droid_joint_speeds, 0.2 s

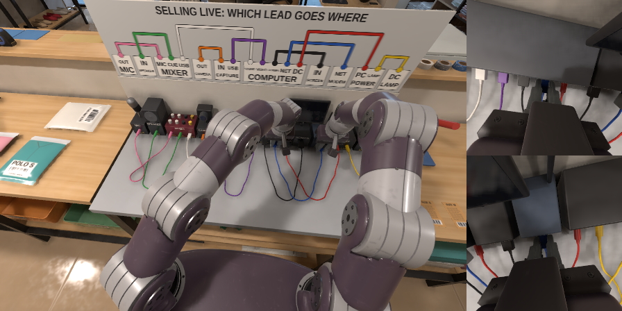R joints 11 34 19 77 5 35 -15, 574 -275 34, 25 0 -97, 1 -100 0, 14. L joints -33 50 11 59 -13 46 41, 574 -97 36, 30 0 -95, 0 -100 0, 14. Torso joints 642. Base. Camera 16 7 651, 61 7 -79, 11 -99 0

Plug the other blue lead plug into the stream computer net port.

[-0.02, 0.14, -0.07, -0.16, -0.02, 0.09, 0.04, 1.00, 0.04, 0.16, -0.09, -0.18, 0.04, 0.10, -0.09, 1.00, 0.000, 0.000, 0.000, 0.00]
